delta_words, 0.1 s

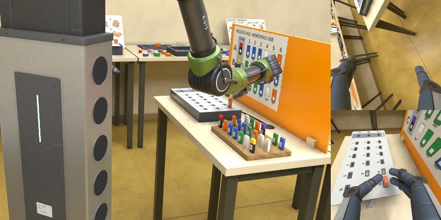R 292 397 1453, -11 63 77, 97 -10 23, 14, tips 0 -15 144, 12 15 146, -12 16 146. L -220 398 1501, 27 69 67, -26 72 -64, 126, tips 0 75 145, 12 -74 147, -12 -74 147. Base. Camera 1263, 2 31 95, 100 -5 0

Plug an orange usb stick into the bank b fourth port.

R right 4 up 24 near 11 tipaway 2 ccw 9 tipright 11 open 3t500497501i500500500m500500500 L right 0 B500500500
